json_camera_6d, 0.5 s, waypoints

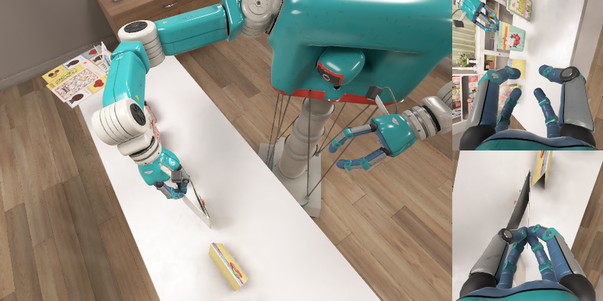R -109 95 534, 36 68 64, -93 27 24, 0, tips 0 -5 123, 7 0 122, 0 6 123, -6 0 123. L 242 10 480, -77 42 49, 9 -68 73, 41, tips 0 31 123, 23 0 124, 0 -23 124, -23 0 124. Camera 683, -6 -49 -87
{"right": {"position": [-0.109, 0.095, 0.534], "rotation": [0.013, 0.678, -0.735, -0.933, 0.273, 0.235], "gripper": 0.000, "thumb": [0.000, -0.005, 0.123], "index": [0.007, 0.000, 0.122], "middle": [0.000, 0.006, 0.123], "ring": [-0.006, 0.000, 0.123]}, "left": {"position": [0.242, 0.010, 0.480], "rotation": [-0.637, -0.603, -0.480, 0.091, -0.678, 0.730], "gripper": 0.041, "thumb": [0.000, 0.031, 0.123], "index": [0.023, 0.000, 0.124], "middle": [0.000, -0.023, 0.124], "ring": [-0.023, 0.000, 0.124]}}

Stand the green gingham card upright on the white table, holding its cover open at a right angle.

{"right": {"position": [-0.040, 0.042, 0.502], "rotation": [-0.285, 0.647, -0.707, -0.923, 0.014, 0.385], "gripper": 0.000, "thumb": [0.000, 0.012, 0.112], "index": [-0.016, 0.000, 0.106], "middle": [0.000, -0.017, 0.107], "ring": [0.017, 0.000, 0.106]}, "left": {"position": [0.215, 0.009, 0.483], "rotation": [-0.729, -0.501, -0.466, -0.138, -0.560, 0.817], "gripper": 0.024, "thumb": [0.000, 0.020, 0.122], "index": [0.016, 0.000, 0.121], "middle": [0.000, -0.016, 0.121], "ring": [-0.016, 0.000, 0.121]}}
